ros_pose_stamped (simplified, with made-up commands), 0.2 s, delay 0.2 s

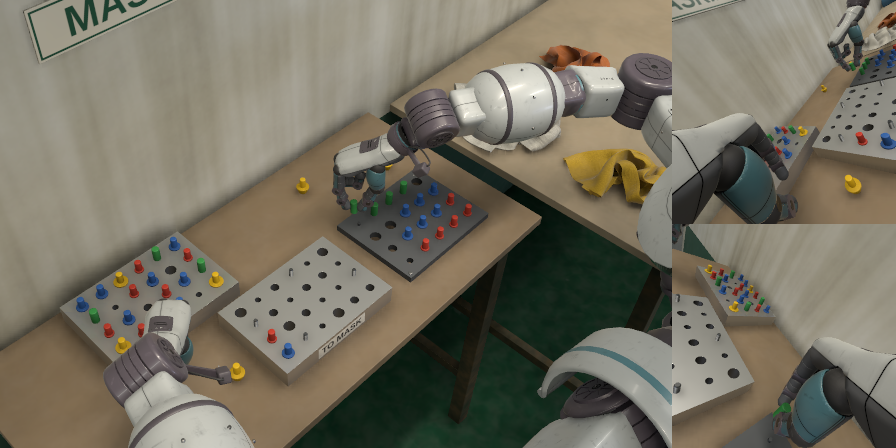R 773 105 914, 4 5 -100, 75 66 6, 1, tips 21 43 153, 24 74 155, 9 55 83. L 649 566 945, 20 -11 -97, -84 49 -23, 11, tips 21 -36 153, 23 -80 155, 9 -54 93. Base. Camera -91 840 2031, 54 -43 -72, -61 -79 1
right_pose: {position: {x: 0.7725, y: 0.1055, z: 0.9142}, orientation: {x: 0.413, y: 0.910, z: 0.030, w: 0.009}}
right_gripper: {position: 0.0008}
right_thumb: {thumb_x: 0.0211, thumb_y: 0.0431, thumb_z: 0.1533}
right_index: {index_x: 0.0238, index_y: 0.0737, index_z: 0.1553}
right_middle: {middle_x: 0.0088, middle_y: 0.0548, middle_z: 0.0832}
left_pose: {position: {x: 0.6487, y: 0.5657, z: 0.9450}, orientation: {x: -0.495, y: 0.861, z: -0.101, w: 0.060}}
left_gripper: {position: 0.0105}
left_thumb: {thumb_x: 0.0212, thumb_y: -0.0361, thumb_z: 0.1530}
left_index: {index_x: 0.0235, index_y: -0.0796, index_z: 0.1545}
left_middle: {middle_x: 0.0086, middle_y: -0.0544, middle_z: 0.0925}
base: {forward: 0.0000, left: 0.0000, turn_left: 0.000}

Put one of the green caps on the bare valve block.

right_pose: {position: {x: 0.7418, y: 0.1994, z: 0.9237}, orientation: {x: 0.413, y: 0.910, z: 0.027, w: 0.009}}
right_gripper: {position: 0.0000}
right_thumb: {thumb_x: 0.0214, thumb_y: 0.0482, thumb_z: 0.1523}
right_index: {index_x: 0.0240, index_y: 0.0692, index_z: 0.1542}
right_middle: {middle_x: 0.0088, middle_y: 0.0548, middle_z: 0.0830}
left_pose: {position: {x: 0.6488, y: 0.5666, z: 0.9443}, orientation: {x: -0.495, y: 0.861, z: -0.101, w: 0.059}}
left_gripper: {position: 0.0106}
left_thumb: {thumb_x: 0.0214, thumb_y: -0.0359, thumb_z: 0.1529}
left_index: {index_x: 0.0233, index_y: -0.0800, index_z: 0.1544}
left_middle: {middle_x: 0.0081, middle_y: -0.0539, middle_z: 0.0926}
base: {forward: -0.0001, left: 0.0000, turn_left: 0.000}
